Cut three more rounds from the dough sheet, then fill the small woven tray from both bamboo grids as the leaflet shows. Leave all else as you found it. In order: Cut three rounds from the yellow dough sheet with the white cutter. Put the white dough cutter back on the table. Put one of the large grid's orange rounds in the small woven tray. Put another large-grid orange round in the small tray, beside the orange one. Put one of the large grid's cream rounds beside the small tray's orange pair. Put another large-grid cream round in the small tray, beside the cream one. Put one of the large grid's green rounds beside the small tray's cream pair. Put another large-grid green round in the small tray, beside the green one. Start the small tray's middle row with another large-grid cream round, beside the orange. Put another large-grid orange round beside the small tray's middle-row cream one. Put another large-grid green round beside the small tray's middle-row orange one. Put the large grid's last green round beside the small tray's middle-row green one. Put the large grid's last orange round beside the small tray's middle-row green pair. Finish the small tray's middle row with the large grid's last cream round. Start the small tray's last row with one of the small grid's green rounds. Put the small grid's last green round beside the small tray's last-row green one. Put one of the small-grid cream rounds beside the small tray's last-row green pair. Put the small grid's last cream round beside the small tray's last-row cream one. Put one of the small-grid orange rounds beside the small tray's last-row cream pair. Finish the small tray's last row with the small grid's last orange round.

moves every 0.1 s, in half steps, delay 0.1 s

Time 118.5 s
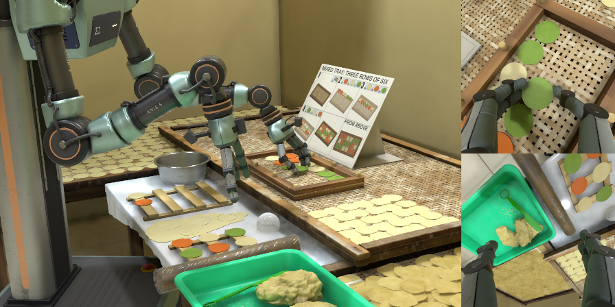C516 R499606573520598498511500599126t500425646i512574647m488574647e414581579 L545640712546587481445511417047t500533645i512473646m488465647e439577725

Lt500507500i500488500m500493500
Lm500496500
hold
hold
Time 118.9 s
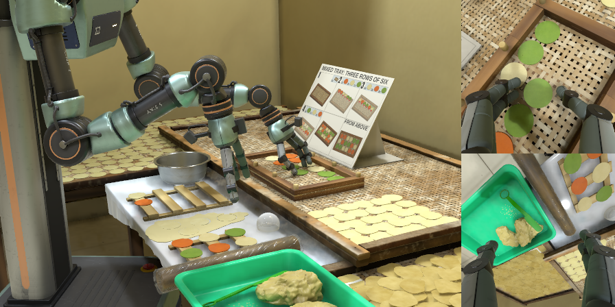C516 R499606573520598498511500599126t500425646i512574647m488574647e414581579 L545640712546587481445511417061t500539645i512463646m488460647e439577725

hold
L496492500
L491482500
L476476498500504500500
L456474493500508500500
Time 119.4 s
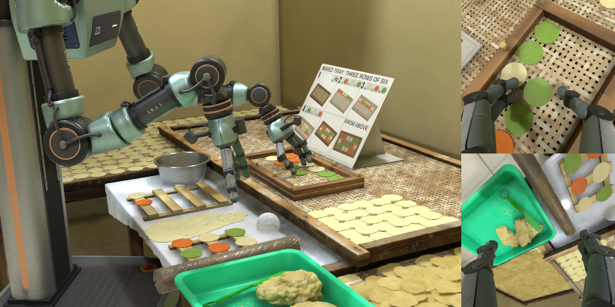C516 R499606573520598498511500599126t500425646i512574647m488574647e414581579 L543638712546586481445511417062t500540645i512462646m488460647e436577727

L432476490500512500500
L413480488500516500500
L401484488500522500500
L398486486500526500500
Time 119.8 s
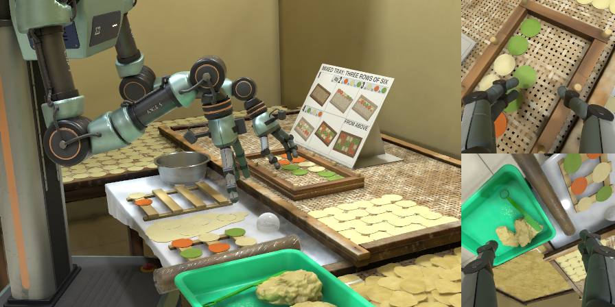C516 R499606573520598498511500599126t500425646i512574647m488574647e414581579 L528634710544587477437511423062t500540645i512462646m488460647e421577733

L396490485499530502500
L397492484497532501500
L399494485498534499500
L396496485500536500500
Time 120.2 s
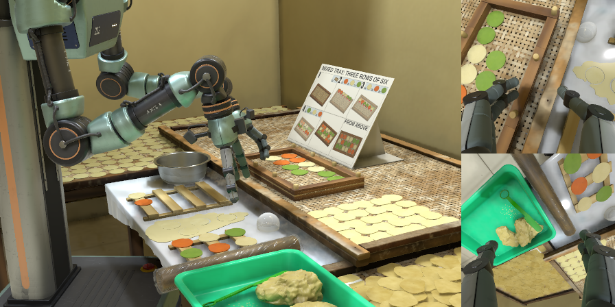C516 R499606573520598498511500599126t500425646i512574647m488574647e414581579 L505632706538587467421511439062t500540645i512462646m488460647e404572743

L399498487499534502500
L398500486499536502500
L398500486500538500500
L398502486500536500500
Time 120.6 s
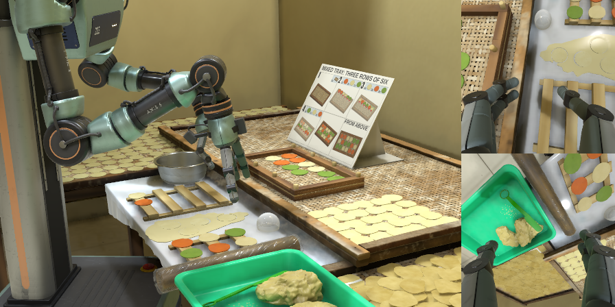C516 R499606573520598498511500599126t500425646i512574647m488574647e415581579 L483632703528587459408511462062t500540645i512462646m488460647e392563751

L398504486499536502500
L396508485499536502500
L398510486498534499500
L398514486498532499500
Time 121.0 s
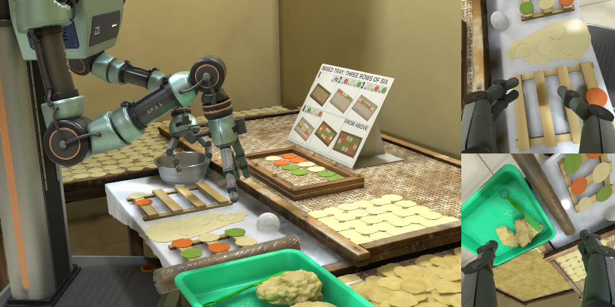C516 R499606573520598498511500599126t500425646i512574647m488574647e415581579 L461633700516587453401511488062t500540645i512462646m488460647e381554755

L400520485499530502500
L401526484499528502500
L411536487500524500500
L428546489500520500500
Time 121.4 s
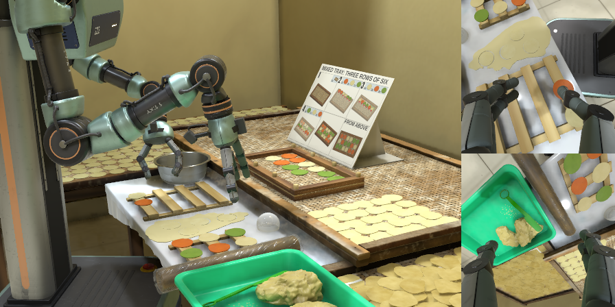C516 R499606573520598498511500599126t500425646i512574647m488574647e415581579 L439638697505586450401511509062t500540645i512462646m488460647e369550749

L449552492502514501500
L471552498502510501500
L488542498
L497528498
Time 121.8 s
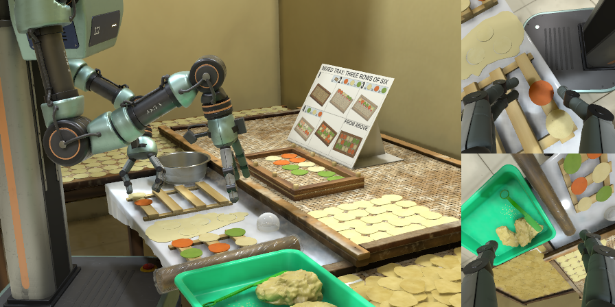C516 R499606573520598498511500599126t500425646i512574647m488574647e415581579 L430649695500587450402511518062t500540645i512462646m488460647e366554740

L500516500
hold
hold
hold
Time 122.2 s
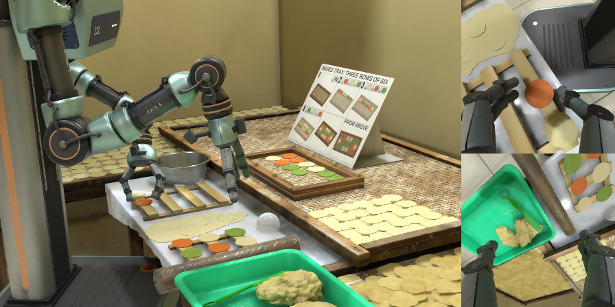C516 R499606573520598498511500599126t500425646i512574647m488574647e415581579 L430652695500587450402511518062t500540645i512462646m488460647e367555738

L499512502t500492500i500508500m500509499
L501524503t500498500i500502500m500502499
L502518501t500494499i500504500m500504499
L500506500t500495500i500505500m500505500
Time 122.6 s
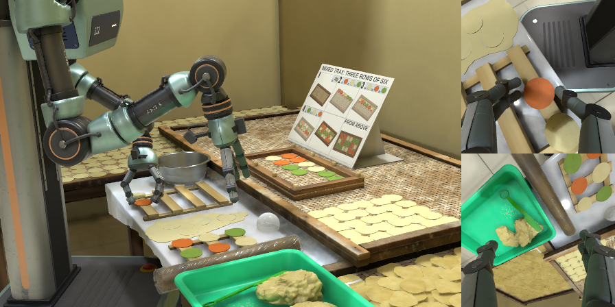C516 R499606573520598498511500599126t500425646i512574647m488574647e415581579 L430656696500587450402511518054t500536645i512465646m488465646e368557737

Li500505500m500505500
Lt500496500i500505500m500505500
Lt500499500i500501500m500501500
L498496499t500495499i500502499m500504499
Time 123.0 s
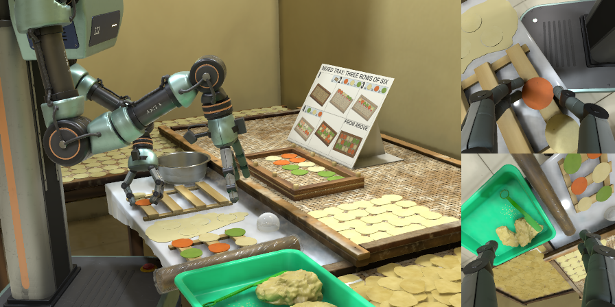C516 R499606573520598498511500599126t500425646i512574647m488574647e415581579 L430656696500587450402511518047t500533645i512470646m488467647e368557737

L498486499t500494498i500502499m500505499
L500470500t500494499
L506450501500496500500t500494499i500503500m500507499
L518434501500490500500
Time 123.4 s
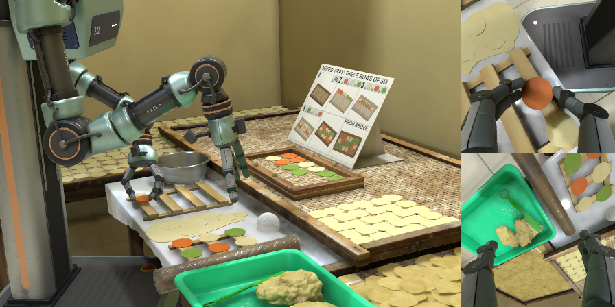C516 R499606573520598498511500599126t500425646i512574647m488574647e415581579 L431650696501587450402511517045t500531645i512472646m488466646e367554740

L541428500498482499500m500508499
L562430500498476499500t500494499
L580440501500472500500
L593452502500470500500
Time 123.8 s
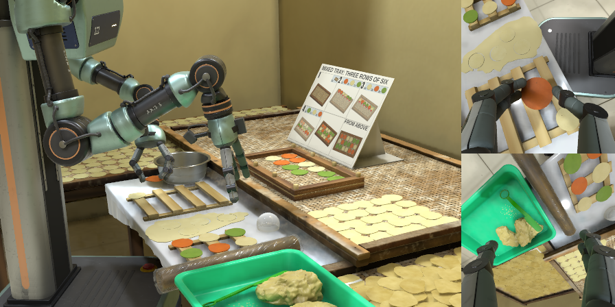C516 R499606573520598498511500599126t500425646i512574647m488574647e415581579 L443635696509587451401511501043t500531645i512474646m488466647e371550750

L600462501500468500500
L602470502500466500500
L602476502498464499500
L599480503500462500500
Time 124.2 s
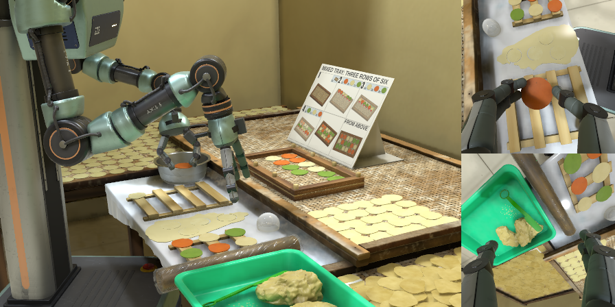C516 R499606573520598498511500599126t500425646i512574647m488574647e415581579 L465629697520587454403511477043t500530645i512474646m488466647e382558752

L598484502500462500500
L596486501501462498500
L596488501501462498500
L596492501501462498500
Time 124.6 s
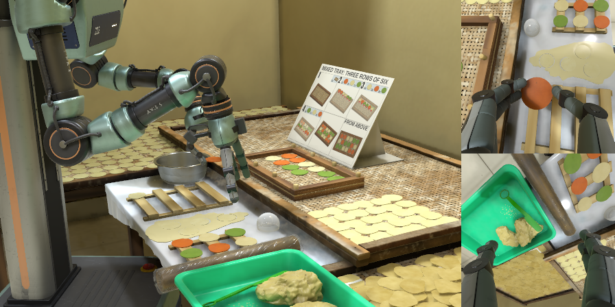C516 R499606573520598498511500599126t500425646i512574647m488574647e415581579 L487626697532587462414510450043t500530645i512474646m488466647e392569743

L598494502500462500500
L598496502500464500500
L598496500501464498500
L600498501501464498500
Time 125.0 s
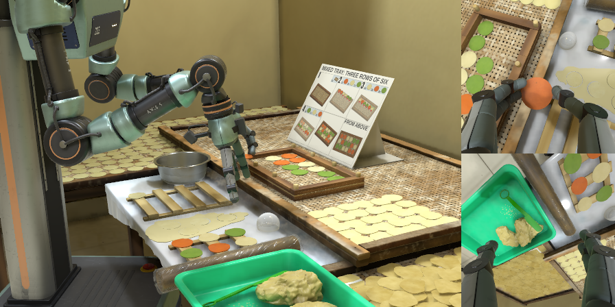C516 R499606573520598498511500599126t500425646i512574647m488574647e415581579 L509625698542587472430510429043t500530645i512474646m488466647e406578730

L605502501501464498500
L605506501503466499500
L602512502502468501500
L602518502500470500500
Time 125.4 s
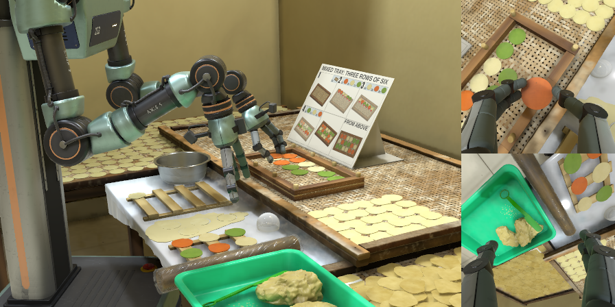C516 R499606573520598498511500599126t500425646i512574647m488574647e415581579 L532627698547587484451510414043t500530645i512474646m488466647e426581717

L590526502501476498500
L580532501501480498500
L552538502501486498500
L530542500501490498500
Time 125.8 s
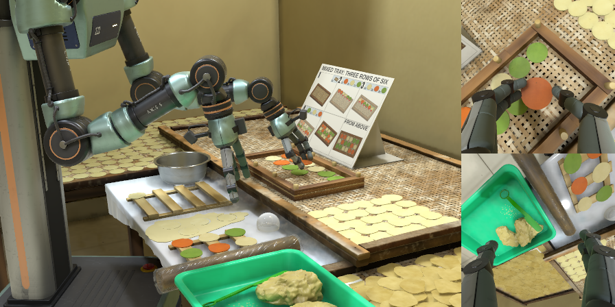C516 R499606573520598498511500599126t500425646i512574647m488574647e414581579 L549634699549587491464511407043t500530645i512474646m488466647e441578711

L511534501
L503522502
L499510502
hold
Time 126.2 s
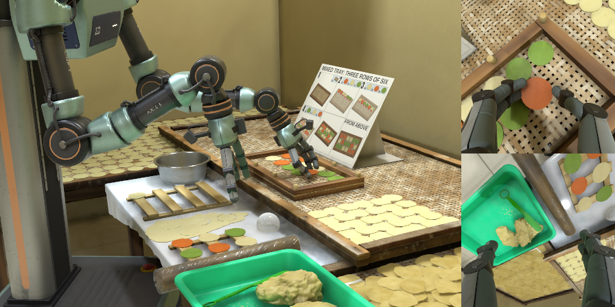C516 R499606573520598498511500599126t500425646i512574647m488574647e414581579 L550640699549587492466511407043t500530645i512474646m488466647e443578710

L498500499
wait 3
Lt500497500m500505500
L499496502t500499500m500501500
Lt500502500i500498500m500499500
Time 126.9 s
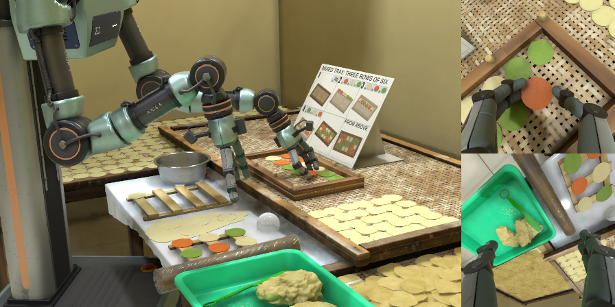C516 R499606573520598498511500599126t500425646i512574647m488574647e414581579 L550640699549587492466511407044t500531645i512474646m488466647e443578710

Lt500503500i500497500m500497500
Lt500504500i500495500m500496500
Lt500507500i500490501m500493500
Lt500507500i500490501m500496500
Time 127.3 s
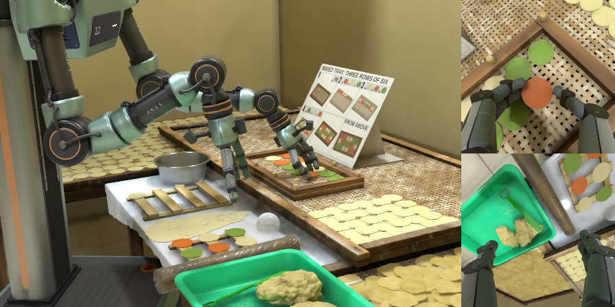C516 R499606573520598498511500599126t500425646i512574647m488574647e414581579 L550640699549587492466511407050t500534645i512471646m488463647e443578710

Lm500499500
Li500496500
Li500498500
L498490499
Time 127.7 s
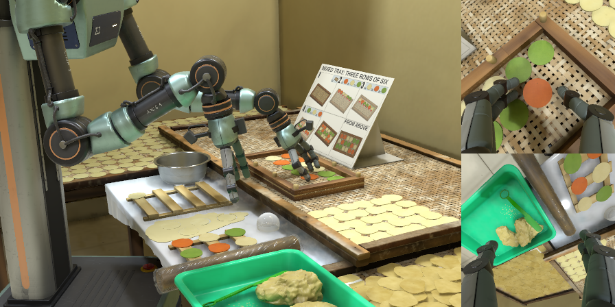C516 R499606573520598498511500599126t500425646i512574647m488574647e414581579 L550640699549587492466511407062t500540645i512462647m488460647e443578710

L496478500
L486466501500502500500
L470456504500506500500
L446458506500514500500
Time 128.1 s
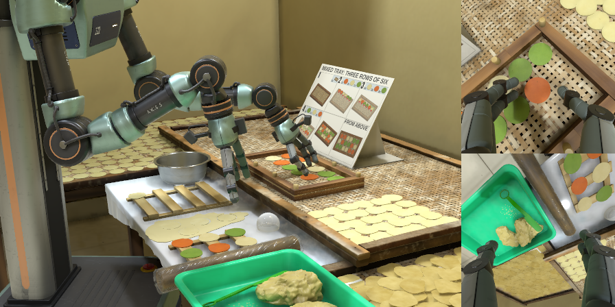C516 R499606573520598498511500599126t500425646i512574647m488574647e414581579 L547634699549587492464511407062t500540645i512461647m488460647e439579712

L420466508500520500500
L400476511500524500500
L396484510498528499500
L393492511497532501500
